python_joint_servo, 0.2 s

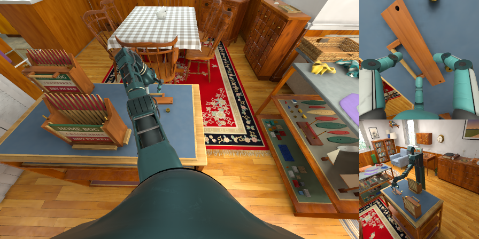R joints -24 71 39 -40 -100 -109, 659 177 921, 0 0 -100, -52 86 0, 74, tips 0 -49 152, 37 22 152, -37 22 152. Torso joints 543. Base. Camera 103 1 1429, 59 1 -81, 1 -100 0
arm.servo_j([-0.411, 1.230, 0.688, -0.701, -1.752, -1.894])
arm.gripper.move(0.074)
arm.move_thumb(0.000, -0.049, 0.152)
arm.move_index(0.037, 0.022, 0.152)
arm.move_middle(-0.037, 0.022, 0.152)
torso.move(0.543)
base.move(0.000, 0.000, 0.000)

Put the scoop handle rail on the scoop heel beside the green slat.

arm.servo_j([-0.411, 1.227, 0.683, -0.700, -1.747, -1.889])
arm.gripper.move(0.080)
arm.move_index(0.043, 0.025, 0.152)
arm.move_middle(-0.043, 0.025, 0.153)
